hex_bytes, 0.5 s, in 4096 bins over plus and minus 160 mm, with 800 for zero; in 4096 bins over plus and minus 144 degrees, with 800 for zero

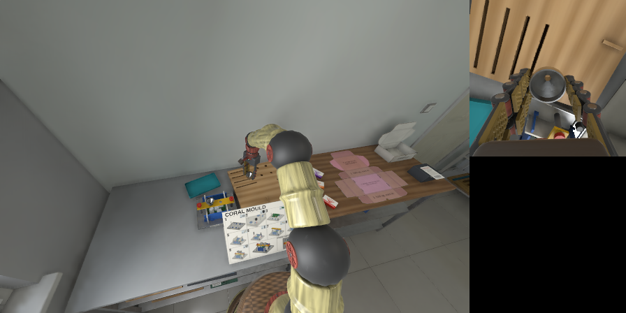R 96 794 659, 0 100 1, 66 0 -75, 47. Base. Camera 1834, 0 70 72, 100 0 0

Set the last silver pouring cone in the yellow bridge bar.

0E07B582F80180585DB6A800800800
